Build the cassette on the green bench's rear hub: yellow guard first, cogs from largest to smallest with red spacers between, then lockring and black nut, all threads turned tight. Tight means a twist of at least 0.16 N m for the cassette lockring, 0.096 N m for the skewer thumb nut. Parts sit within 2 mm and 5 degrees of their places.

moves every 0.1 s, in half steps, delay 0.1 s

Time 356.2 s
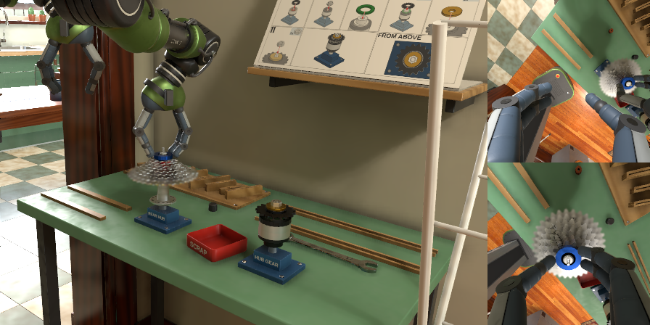C517 R460569498500600500594500535035t500471645i512522647m488524647e448492425 L413537498500600501600500505050t500534645i512467647m488467646e350523435

R497498495500642502500t500511497i500494498m500490498
R497498497501644502500i500493498
R497498497501644502500t500504499i500496499m500494499
R497498497502644500500t500502500i500497499m500495499
R497500497502640500500
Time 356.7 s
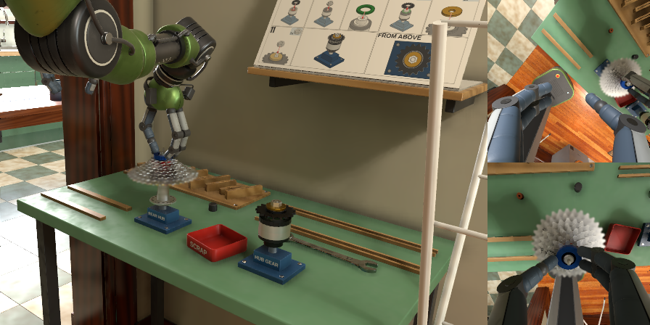C517 R460569498501600499584499445030t500475644i512521646m488523647e444508408 L413537497500600501600500505050t500534645i512467647m488467646e351523435

R498500500504630501500
R498498501506590501500
hold
hold
R496500501502506500500t500503500m500494499
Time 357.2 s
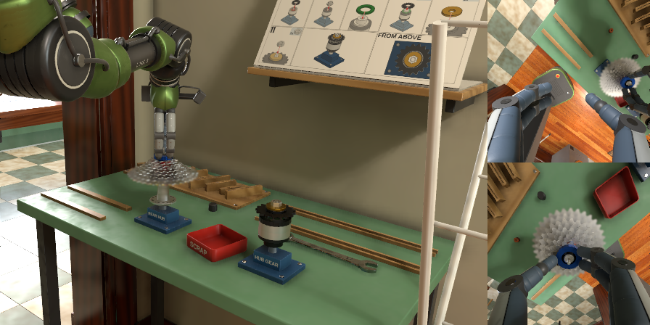C517 R460568497500600500519500402029t500475645i512520645m488522647e438514398 L413537497500600501600500505050t500534645i512467647m488467646e351523435

hold
Ri500497500
Rm500493498
R496502499500502500500t500501500i500498500m500496499
R496502499500506500500t500499500i500500499m500501500
R496504499500484500500t500498500i500502500m500502500
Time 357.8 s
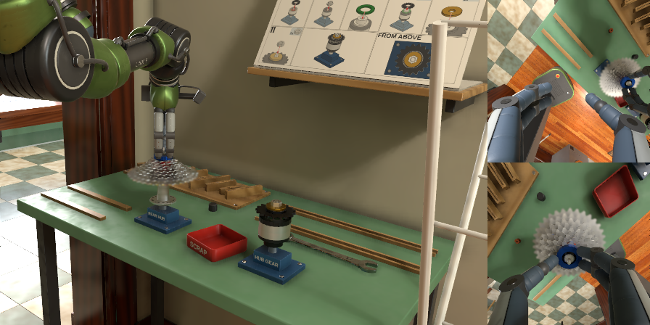C517 R460568497500600500517500401029t500476645i512520646m488522647e438514398 L413537497500600501600500505050t500534645i512467647m488467646e351523435

R496504499500438500500t500497500i500503500m500503500
R497502497500396500500t500496500i500504500m500504500
R499500498502372500500t500494500i500507501m500507500
R498498500503366503500t500495500i500507501m500505500
R498496500503364503500
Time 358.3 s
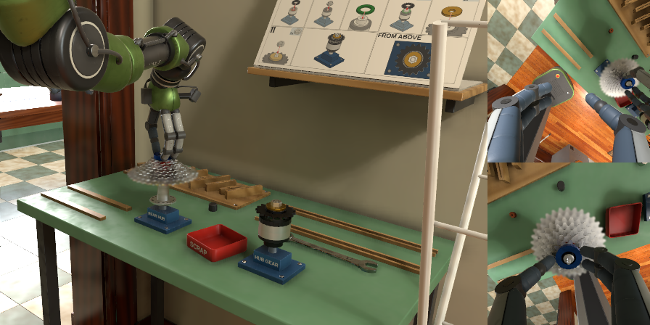C517 R460569497501600499569498427041t500470645i512526646m488528647e441512402 L413537498500600501600500505050t500534645i512467647m488467646e351523435

R498496500501364502500t500504501i500496501m500495500
R499496498500364502500t500504500i500496500m500495500
R497496497500390502500t500505500i500495500m500495500
R497496497500436502500t500505500i500495500m500495500
R499498496500498502500t500505500i500495500m500499500
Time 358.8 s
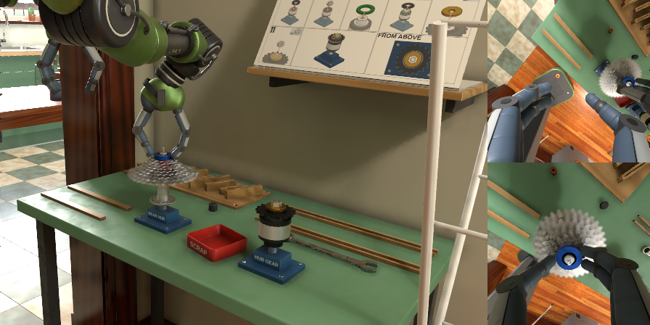C517 R460569497500600500599500512036t500473645i512525647m488526647e447499418 L413537498500600501600500505050t500534645i512467647m488467646e351523435

R499498498500558500500t500503499i500497499m500497499
R499498496500602500500t500511496i500491497m500490497
R499500496500626500500t500518493i500486495m500483495
R499500496502636500500m500484495
R497502497502638500500t500509497i500492497m500491497
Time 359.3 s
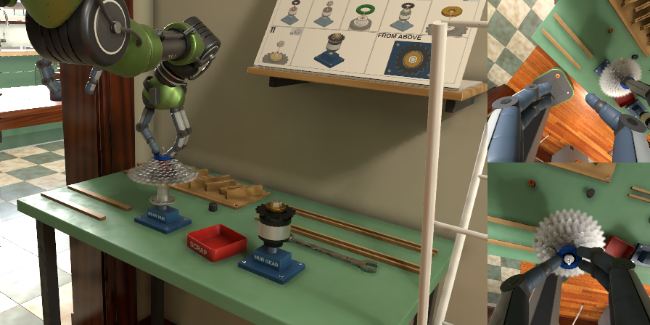C517 R460568498501600500592499460023t500481643i512520645m488521646e446505412 L413537497500600501600500505050t500534645i512467647m488467646e350523435

R497502497502636500500m500491497
R497502497501634502500t500510496i500491497m500490497
R496504499502610500500t500511496i500491497m500489497
R496504499504568501500
R494504499t500512495i500489496m500488496
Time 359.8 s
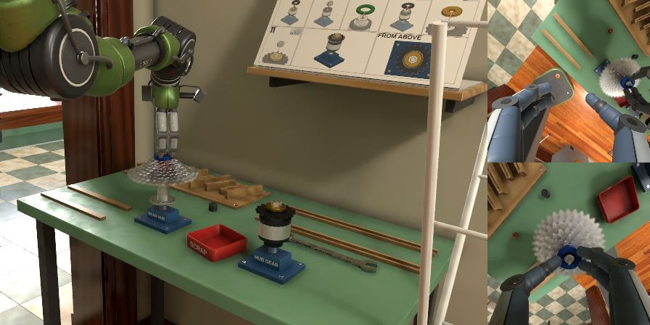C517 R461568498500600499524499403023t500481643i512520645m488521645e439514399 L413537497500600501600500505050t500534645i512467647m488467646e351523435

hold
Rt500513495i500489496m500486496
R492504500500504500500
hold
hold
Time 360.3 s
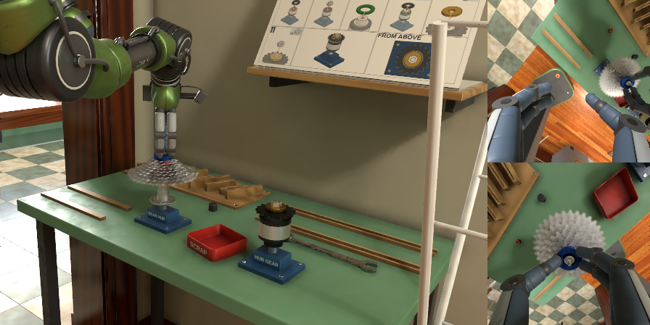C517 R461568498500600500517500402023t500481643i512519645m488522645e438514398 L414537497500600501600500505050t500534645i512467647m488467646e351523435

Rm500487496
Rt500507498i500495498m500492498
Rt500496501i500505500m500502500
Rt500487502i500511501m500509501
Rt500485503i500513502m500510502
Rt500488502i500511502m500510502
Rt500496501i500505501m500504501
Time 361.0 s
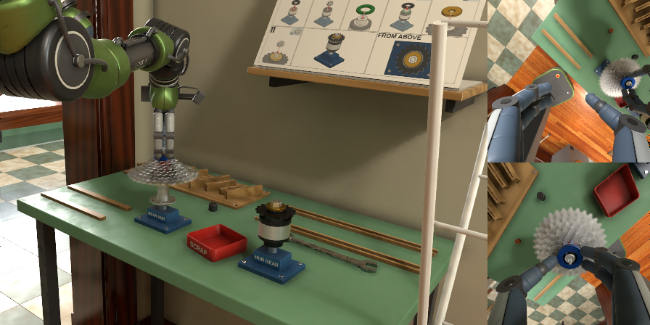C517 R460569498500600500517500401040t500471645i512528646m488528646e437514398 L413537497500600501600500505050t500534645i512467647m488467646e350523435

R501498496i500501500m500501500
R501496496
R499486496i500499500
R499472496
R501456494500498500500
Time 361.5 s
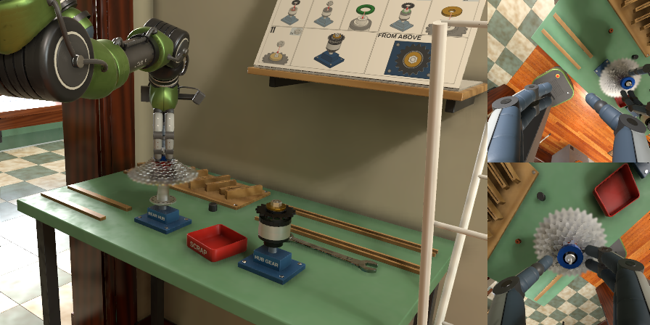C517 R460568498500600500516500401048t500467646i512532647m488532647e437514398 L413537498500600501600500505050t500534645i512467647m488467646e351523435

R506444491t500505500i500495500m500495500
R521430482500492502500i500494500
R535418473500486502500t500505500m500495500
R552408463499478504500t500505499i500496499m500496499
R562400455499474504500t500501500i500499500m500498500
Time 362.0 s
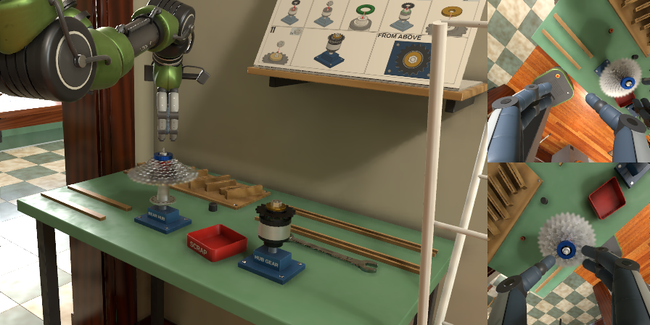C517 R463556496499600500520500402038t500472646i512527647m488528647e439514397 L413537498500600501600500505050t500534645i512467647m488467646e351523435

R565396450500468502500
R565396450500466500500
R563400451500464500500
R560404455500464498500
R553418459500468498500
